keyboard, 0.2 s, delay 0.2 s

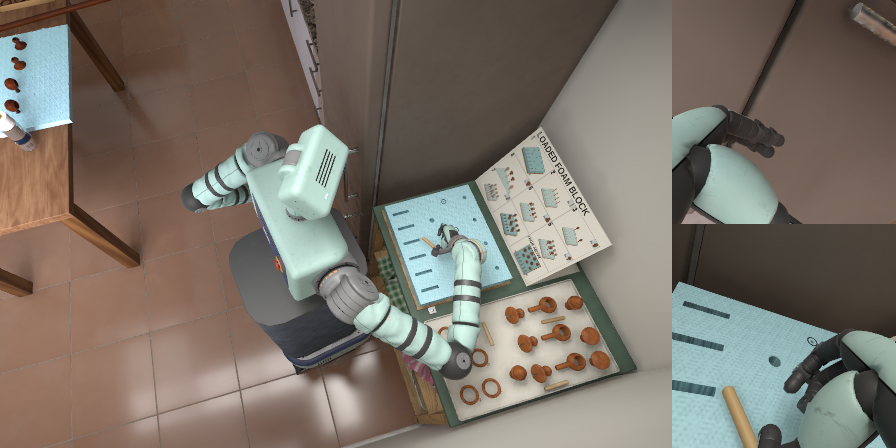R 282 1272 522, -29 96 5, 19 0 98, 18, tips 13 18 91, 14 60 92, 5 37 62. L -227 1524 849, 3 94 33, -92 16 -35, 81, tips 13 10 103, 18 -89 104, 3 -90 105. Base. Camera 2216, -3 91 42, 100 3 0

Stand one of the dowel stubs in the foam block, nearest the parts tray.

R> d2 f9 s3 i2 e12 j3 x4 thumb 1 3 0
